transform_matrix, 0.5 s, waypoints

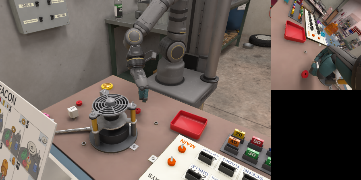R 386 81 69, 0 0 -100, 65 76 0, 3, tips 15 27 90, 15 48 92, 5 38 54. Base. Camera 852 441 470, -65 -55 -52, -64 77 -2
matrix: -0.764 0.645 0.000 0.386 0.645 0.764 -0.004 0.081 -0.002 -0.003 -1.000 0.069; gripper: 0.003; thumb: 0.015 0.027 0.090; index: 0.015 0.048 0.092; middle: 0.005 0.038 0.054
base: 0.000 0.000 0.000

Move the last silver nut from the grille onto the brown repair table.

matrix: -0.861 0.508 -0.007 0.362 0.508 0.861 -0.006 0.095 0.003 -0.009 -1.000 -0.001; gripper: 0.000; thumb: 0.015 0.030 0.089; index: 0.016 0.045 0.090
